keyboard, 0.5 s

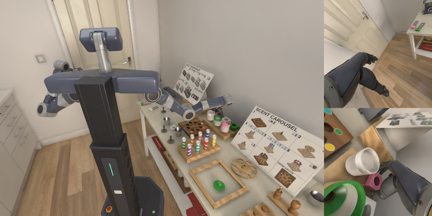R 437 735 1108, 31 94 14, -39 0 92, 62, tips 15 8 125, 24 85 125, 6 85 125, -10 40 66, -21 39 60. L -633 478 1139, 0 100 0, -8 0 -100, 96, tips 15 12 123, 21 -106 124, 4 -106 125, -13 -107 122, -28 -104 102. Base. Camera 803, -2 51 86, 100 4 0

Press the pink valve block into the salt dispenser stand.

R> d1 f4
